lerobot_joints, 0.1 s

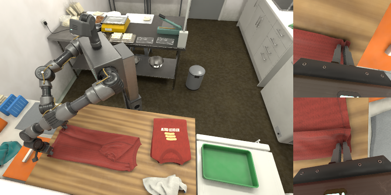R joints 81 -14 -127 61 -55 7 -59, 515 30 17, 1 0 -100, 76 -65 1, 7. L joints 77 -1 -134 30 -53 29 5, 658 191 18, 1 0 -100, 75 -66 0, 9. Torso joints 899. Base. Camera 190 880 1143, -29 -53 -79, -86 51 -3
{"right_j1.pos": 80.7, "right_j2.pos": -13.6, "right_j3.pos": -126.5, "right_j4.pos": 61.2, "right_j5.pos": -55.5, "right_j6.pos": 7.1, "right_j7.pos": -58.9, "right_grip.pos": 7, "left_j1.pos": 77.4, "left_j2.pos": -0.8, "left_j3.pos": -134.4, "left_j4.pos": 30.1, "left_j5.pos": -52.6, "left_j6.pos": 28.5, "left_j7.pos": 4.9, "left_grip.pos": 8, "t1.pos": 899.4, "forward.pos": 0.0, "left.pos": 0.0, "turn_left.pos": 0.0}

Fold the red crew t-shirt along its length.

{"right_j1.pos": 80.2, "right_j2.pos": -14.1, "right_j3.pos": -126.7, "right_j4.pos": 59.9, "right_j5.pos": -55.4, "right_j6.pos": 8.1, "right_j7.pos": -59.5, "right_grip.pos": 6, "left_j1.pos": 77.0, "left_j2.pos": -0.8, "left_j3.pos": -134.7, "left_j4.pos": 29.7, "left_j5.pos": -52.7, "left_j6.pos": 29.0, "left_j7.pos": 4.9, "left_grip.pos": 7, "t1.pos": 898.8, "forward.pos": 0.0, "left.pos": 0.0, "turn_left.pos": 0.0}
